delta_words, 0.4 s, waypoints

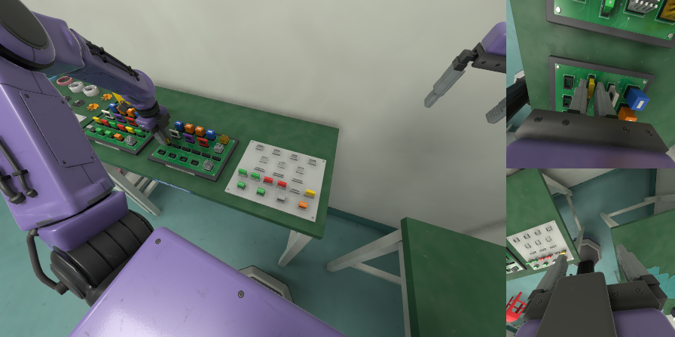R 405 221 304, 0 100 0, 89 0 -46, 94. L -331 502 490, 0 100 0, 35 0 94, 18. Camera 541, 0 82 58, 100 0 0

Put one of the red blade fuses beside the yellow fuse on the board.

R right 0 L right 2 up 8 near 1 tipaway 0 close 1
